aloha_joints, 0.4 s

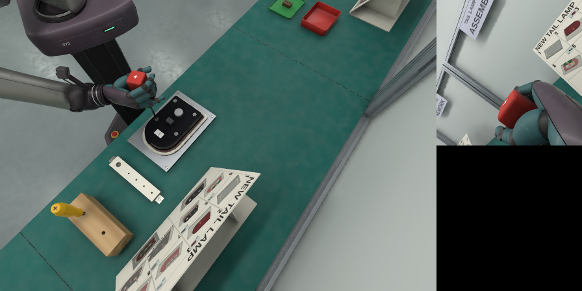R joints 55 83 20 126 -108 -71 70, 316 130 248, -17 98 13, 98 15 12, 11, tips 19 29 125, 24 63 120, 5 48 112, -13 47 110, -34 89 109. Torso joints 825. Base. Camera 773 98 753, -34 18 -92, 47 88 0
[0.954, 1.449, 0.348, 2.201, -1.881, -1.248, 1.219, 0.11, 0.019, 0.029, 0.125, 0.024, 0.063, 0.120, 0.005, 0.048, 0.112, -0.013, 0.047, 0.110, -0.034, 0.089, 0.109, 0.825, 0.000, 0.000, 0.000]

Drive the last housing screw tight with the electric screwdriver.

[0.957, 1.462, 0.342, 2.194, -1.879, -1.250, 1.220, 0.00, 0.018, 0.054, 0.119, 0.024, 0.054, 0.118, 0.005, 0.041, 0.106, -0.010, 0.041, 0.105, -0.033, 0.089, 0.109, 0.824, 0.000, 0.000, 0.000]
